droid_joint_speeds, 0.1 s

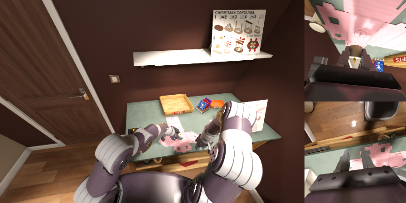R joints 27 25 42 98 -4 17 -32, 348 -342 102, -4 0 -100, -15 99 0, 36. L joints -35 45 76 16 76 30 -108, 455 -221 74, 14 -69 -71, 98 19 0, 35. Torso joints 801. Base. Camera 25 0 862, 73 2 -68, 2 -100 0

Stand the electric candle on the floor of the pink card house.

[-0.01, 0.00, 0.00, 0.00, 0.00, 0.01, 0.01, 0.62, 0.00, 0.61, -0.38, -0.22, 0.01, 0.00, -0.01, 0.67, -0.002, 0.000, 0.000, 0.00]
